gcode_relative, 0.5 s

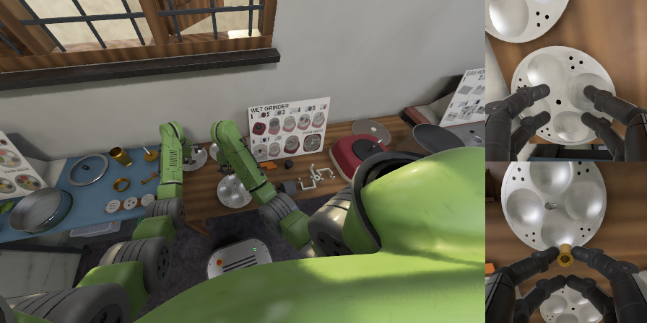R 467 -78 123, 2 1 -100, 18 98 1, 12, tips 19 -14 146, 18 14 146, -18 7 144, -18 -8 144. L 639 87 61, 20 -9 -98, -90 37 -22, 38, tips 18 27 147, 18 -27 147, -18 -27 147, -18 27 147. Base. Camera 99 -21 779, 50 -16 -85, -31 -95 0

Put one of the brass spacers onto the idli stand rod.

T1 G91 G1 X-47.8 Y-6.8 Z14.6 A0.0 B0.0 C0.0 S0.0
T1 M100 (thumb) 0.0 3.0 -1.4
T1 M100 (index) 0.0 -3.9 -1.3
T1 M100 (middle) 0.0 -2.7 -0.5
T1 M100 (ring) 0.0 2.6 -0.6
T2 G91 G1 X-0.5 Y0.2 Z0.4 A0.0 B0.0 C0.0 S38.1
